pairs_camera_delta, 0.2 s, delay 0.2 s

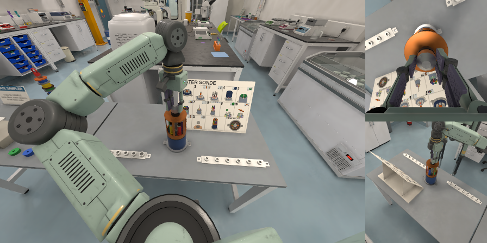R -31 -62 507, 0 71 71, -88 -34 34, 36. Base. Camera 583, 0 -71 -71

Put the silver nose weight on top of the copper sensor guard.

position x=-1 y=+1 z=+1 rotation rx=+0.0 ry=+0.1 rz=+0.0 grip=+15 | base forward=+0 left=+0 turn_left=+0.0
